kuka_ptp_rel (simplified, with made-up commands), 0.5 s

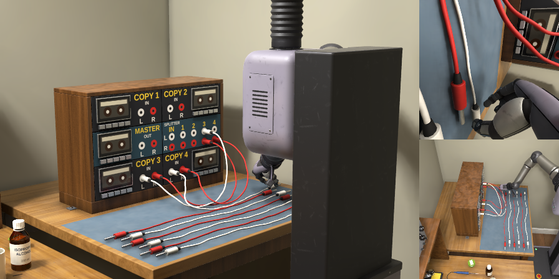R joints 108 59 15 100 6 50 -95, 468 -438 822, 7 -68 -73, 100 10 0, 14, tips 12 20 104, 13 58 105, 5 37 62, -9 34 55. Torso joints 820. Base. Camera -802 1023 1334, 71 -68 -19, -69 -72 0

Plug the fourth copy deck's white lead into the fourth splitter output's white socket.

PTP_REL {A1 -2.18, A2 -0.95, A3 0.75, A4 -1.42, A5 -0.32, A6 -0.10, A7 1.49}
GRIP(14.3)
